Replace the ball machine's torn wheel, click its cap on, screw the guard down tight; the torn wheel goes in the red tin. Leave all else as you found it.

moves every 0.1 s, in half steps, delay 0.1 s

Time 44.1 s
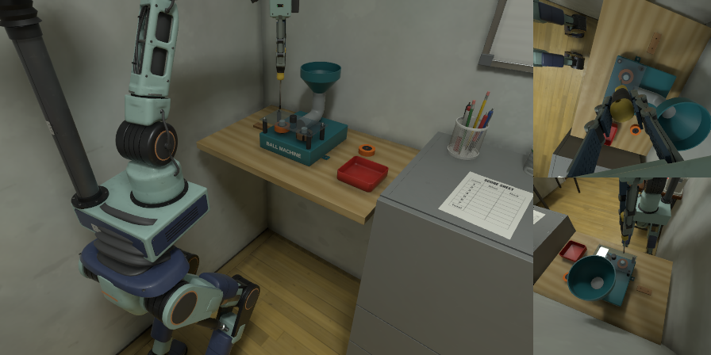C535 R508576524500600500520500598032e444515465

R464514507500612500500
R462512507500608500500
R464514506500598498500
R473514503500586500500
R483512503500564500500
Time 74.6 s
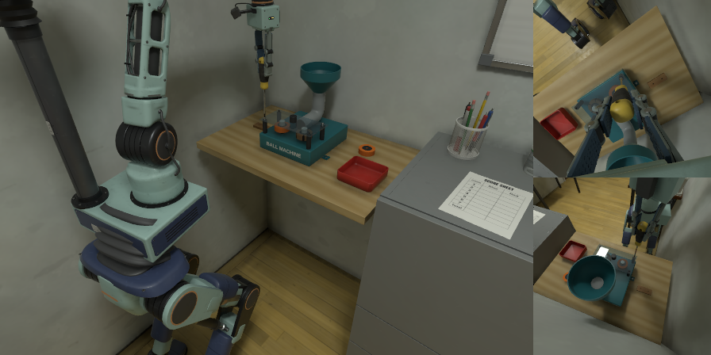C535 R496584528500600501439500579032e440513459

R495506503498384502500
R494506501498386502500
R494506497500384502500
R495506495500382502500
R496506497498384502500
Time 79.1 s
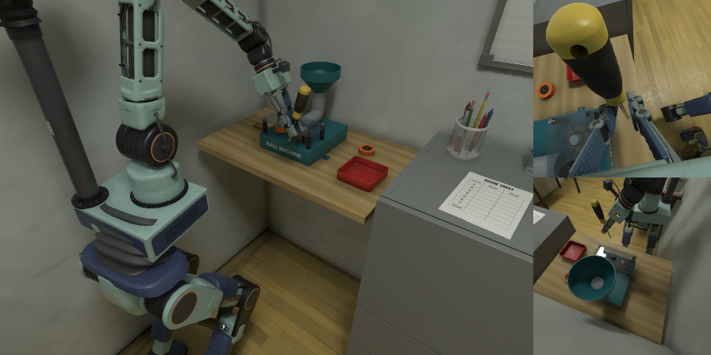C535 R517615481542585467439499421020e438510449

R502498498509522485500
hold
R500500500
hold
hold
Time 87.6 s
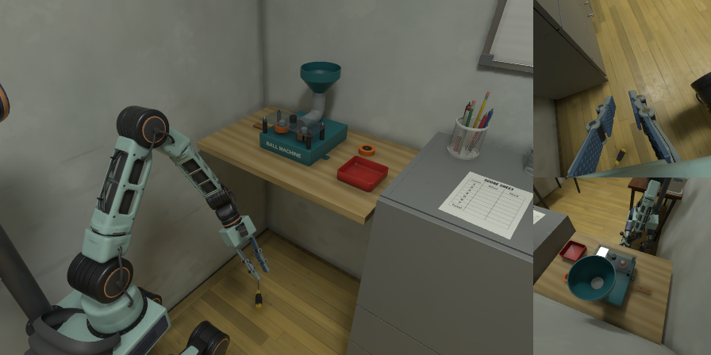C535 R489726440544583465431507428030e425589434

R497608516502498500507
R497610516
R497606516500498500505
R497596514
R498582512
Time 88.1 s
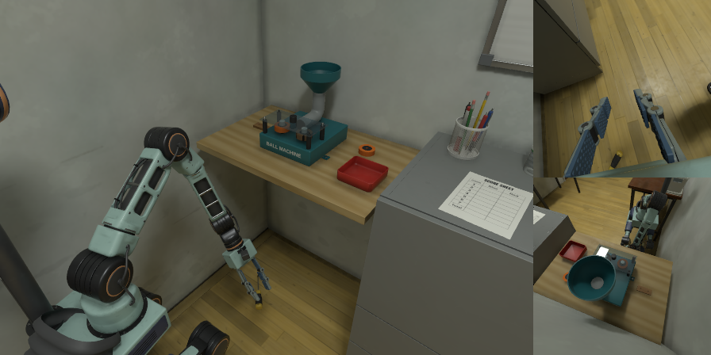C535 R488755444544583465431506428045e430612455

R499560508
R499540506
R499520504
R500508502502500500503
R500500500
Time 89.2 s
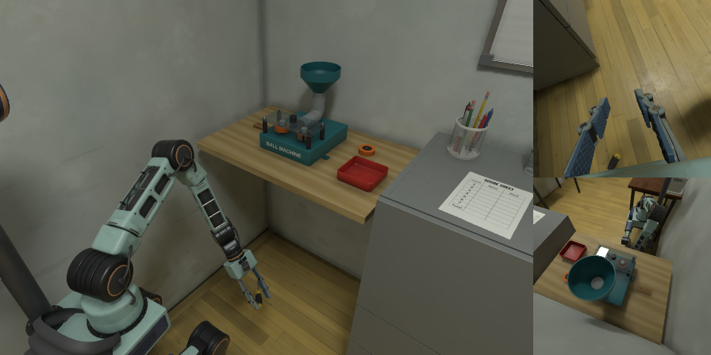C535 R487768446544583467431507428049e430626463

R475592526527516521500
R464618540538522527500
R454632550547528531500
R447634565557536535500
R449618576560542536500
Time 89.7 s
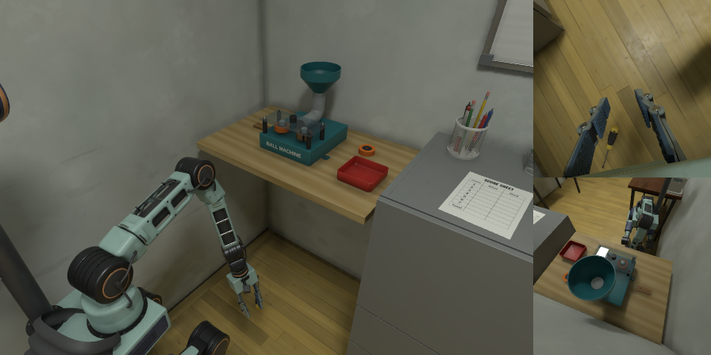C535 R478797456519598489416510447049e444640461

R458596582561544534500e583594446
R473572580560542530500
R487548571553540522500
R498528555544534516500
R503514537532524512500
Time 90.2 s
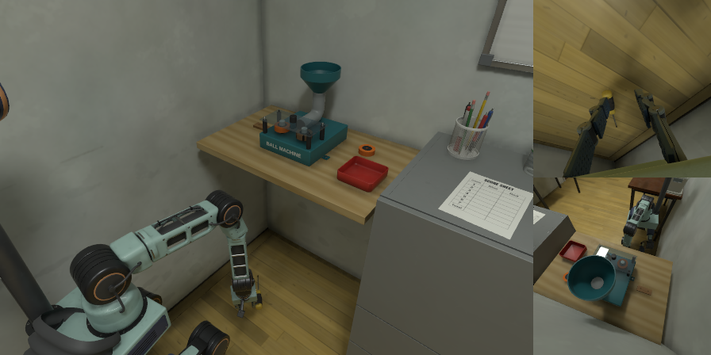C535 R470818476498593537401503487049e464664448

R505504519517514505500
hold
R500500502502500500500
hold
hold
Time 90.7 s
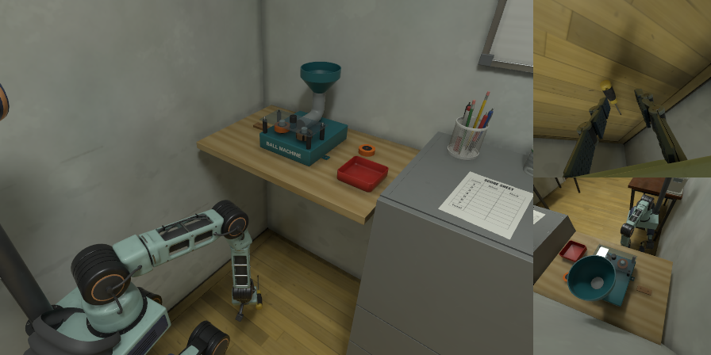C535 R471819480498588547400500496049e468669442

B503500500
B514500500
B529500500
B541500500
B543500500
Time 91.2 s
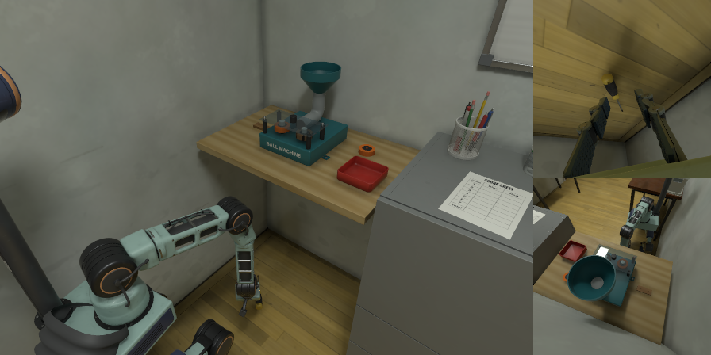C535 R475819487498588547400500496049e471670447

B533500500
B517500500
hold
hold
hold
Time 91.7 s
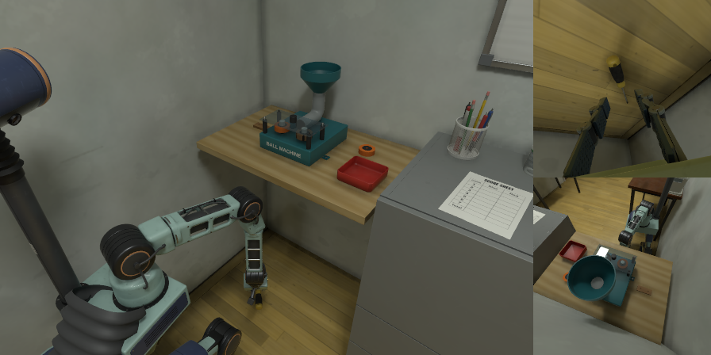C535 R481819497498588547400500496049e478670459

hold
hold
hold
R501518504
R502538511
R501556514
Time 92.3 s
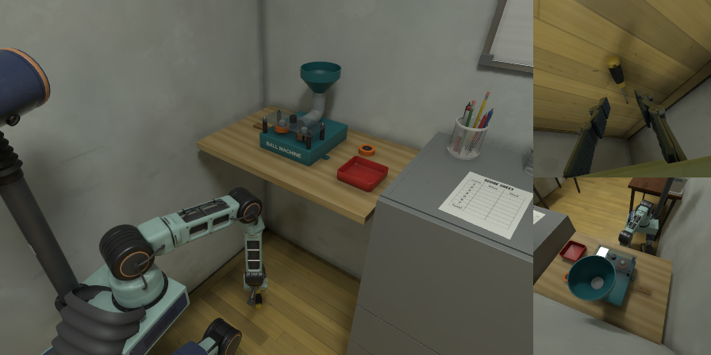C535 R481820497498588547400500496049e478671459

R505564517
R505564515
R504554513
R502540511
R503528507
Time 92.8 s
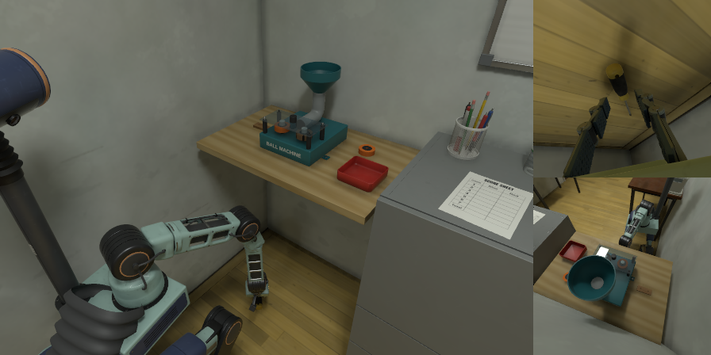C535 R482836501498588547400500496049e476688455

R501514504
hold
hold
hold
R500520508
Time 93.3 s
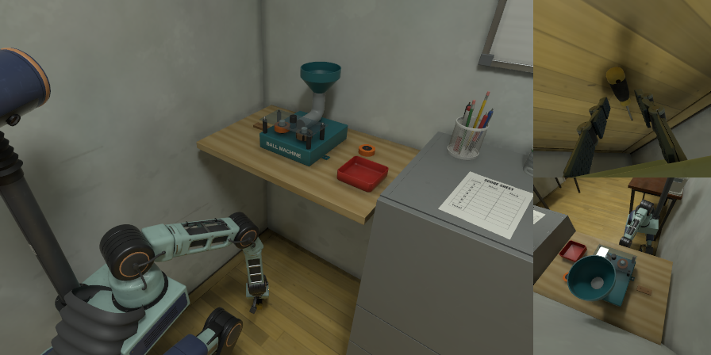C535 R482840502498588547400500496049e475692454

R501540514498498500500
R500542512
R502532509
R501520504
hold
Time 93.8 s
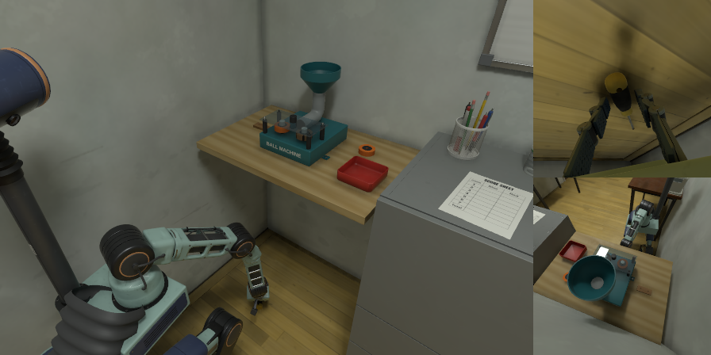C535 R482849504498589546400500495049e472701452

hold
hold
R500502500
R500504500
R500506500
R500506502
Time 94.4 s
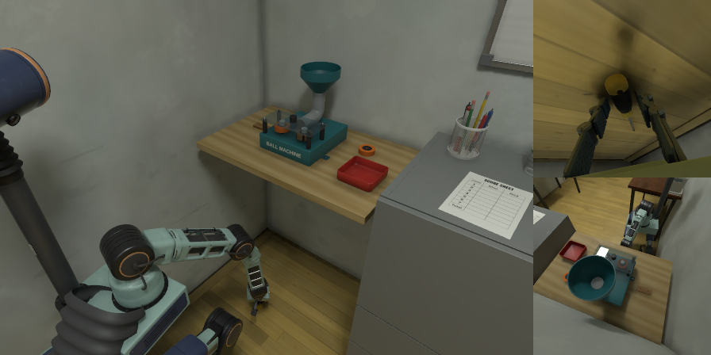C535 R482849505498589546400500495049e471703452

R500506502
R500506500
R500506500
R500500500
hold
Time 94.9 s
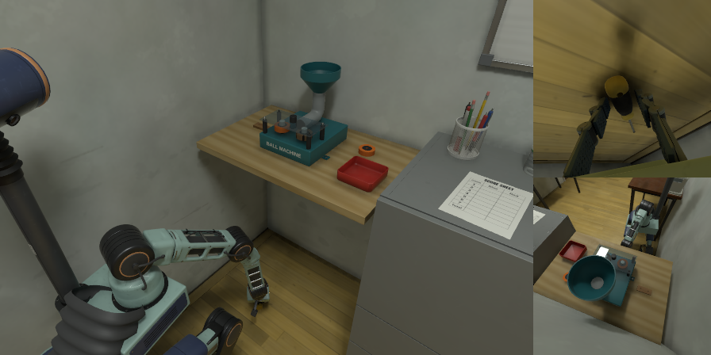C535 R482850505498589546400500495049e470704451

hold
hold
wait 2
R499500496502502500500
R500498492502502500460
R499498494500500500460
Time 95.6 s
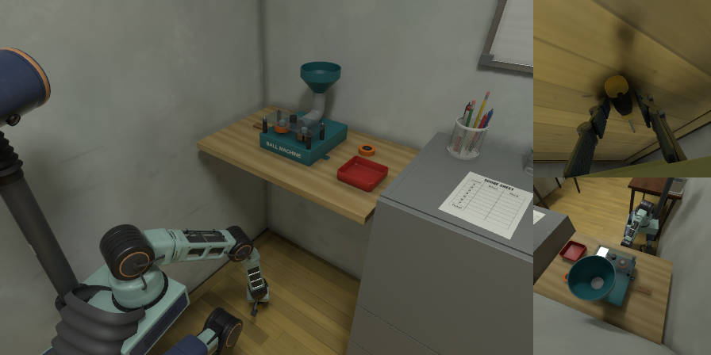C535 R482850505498588547400500495049e470704451

R500498498500500500460
R500500500500500500463
hold
hold
hold
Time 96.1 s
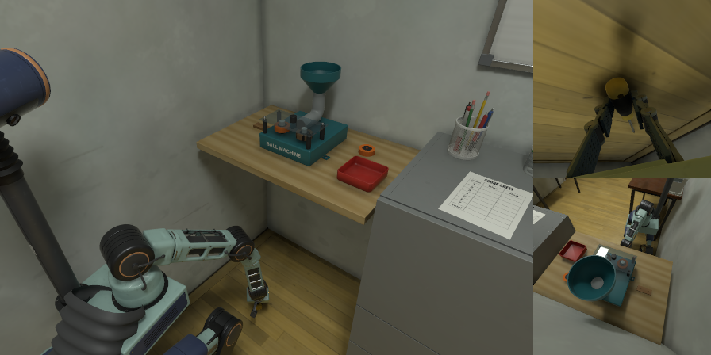C535 R482850504498588547400500496032e471704451

hold
R500482500
R500462498
R500444490
R496436479
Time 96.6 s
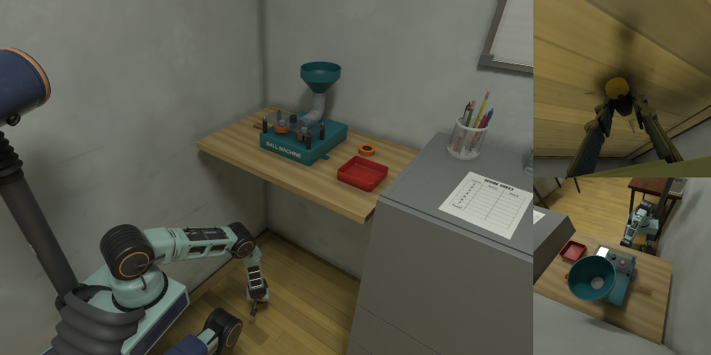C535 R482846503498588547400500496032e473699452

R498430469
R496430465500500502500
R496438467
R497448473
R498464479
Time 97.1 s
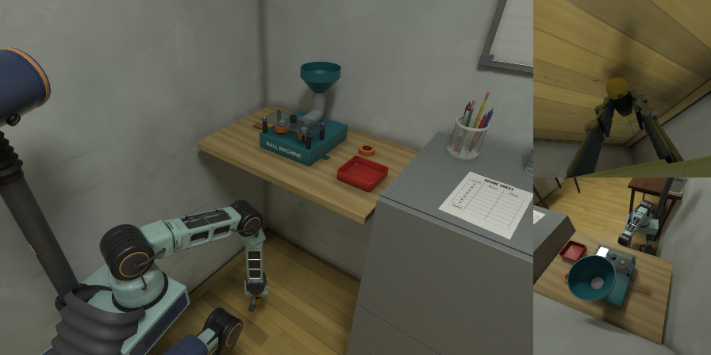C535 R482829496498588547400500496032e478679456

R499476486
R499488494
hold
hold
hold
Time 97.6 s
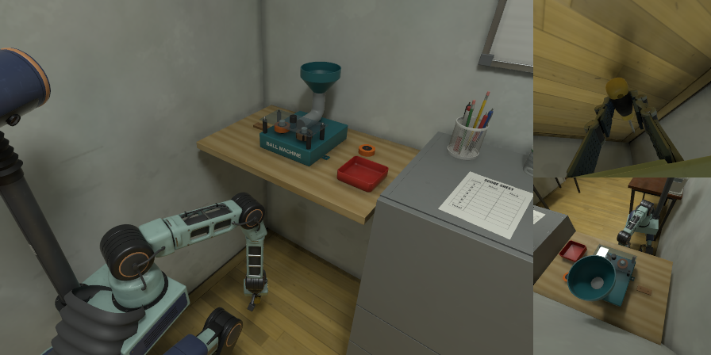C535 R482823493498588547400500496032e480673456

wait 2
R500498500
R500496500500504500500
R500496498500506500500e489496516
R499496496500508498500
R499492496498510498500e481492525
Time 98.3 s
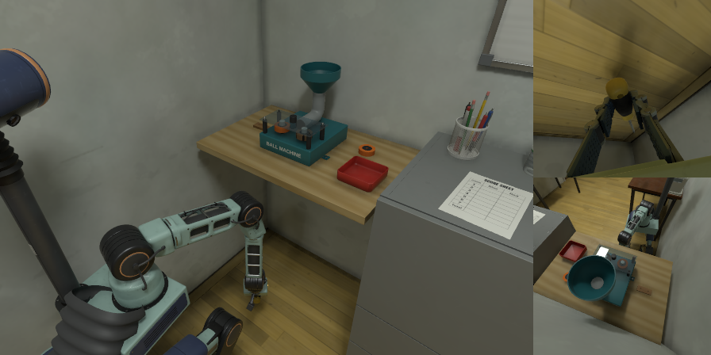C535 R481822492499588547400500499032e479672457

R503490494498514498500e476488530
R503488494498516498500e464488542
R501488492497518495500e457488547
R501486492497518495500e450488550
R502486490496518497500e446492549
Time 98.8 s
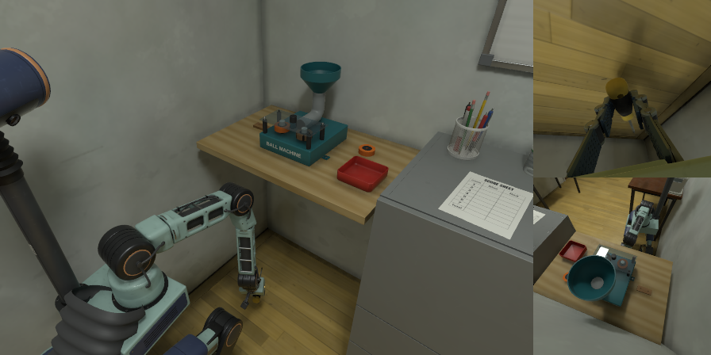C535 R482819491509589544401503513032e471670467

R503484493496520497500e437492551
R503484493497520495500e429496552
R502484490497520495500e419500552
R502484490496522497500e409506550
R502482490496524497500e404512545
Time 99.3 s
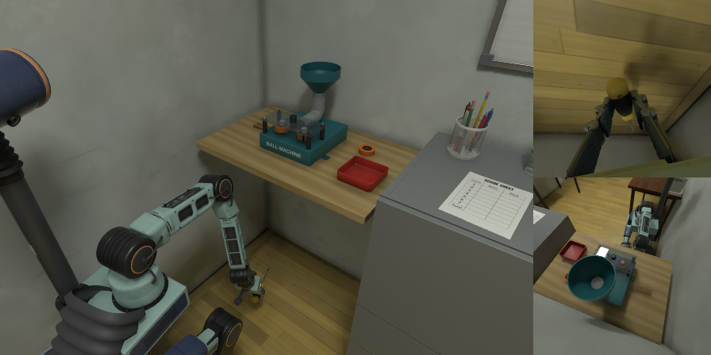C535 R482815488519590539405506531032e454668480

R504482489497524495500e399512540
R504480489497524495500e392518535
R502478488496524497500e385524527
R502476488494526497500e385522519
R503474486494530497500e386520511
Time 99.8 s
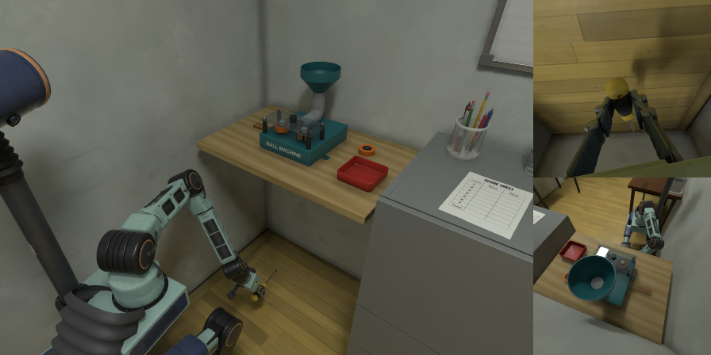C535 R483809485528591531415509551032e426672490

R505472487494532497500e396520503
R505468483494534497500e409510499
R506462481494540497500e433490500
R504454476492548499500e467458504
R505446472490554500500e504420509
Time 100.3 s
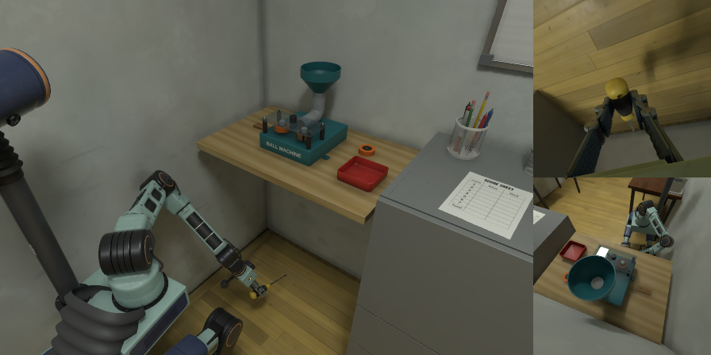C535 R484800480538591514436515576032e402674491

R506444471490552500500
R505448472492546500500e567392502
R502452476493540503500e585398492
R504456480493536503500e597400482
R503462482495530503500
